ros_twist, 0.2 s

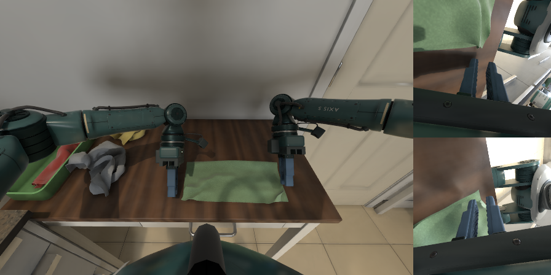R 367 -220 895, -73 0 -69, -69 0 73, 14. L 347 93 875, -71 0 -70, -70 -1 71, 14. Base. Head 0 42. Camera 113 0 1283, 74 0 -67, 0 -100 0

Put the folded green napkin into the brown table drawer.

right_twist: {linear: {x: 0.015, y: -0.040, z: 0.049}, angular: {x: 0.02, y: -0.37, z: 0.04}}
right_gripper: {position: 0.017}
left_twist: {linear: {x: 0.020, y: 0.047, z: 0.039}, angular: {x: 0.00, y: -0.30, z: 0.01}}
left_gripper: {position: 0.017}
cmd_vel: {linear: {x: 0.000, y: 0.000}, angular: {z: 0.00}}
head: {pan: 0.00, tilt: 0.00}
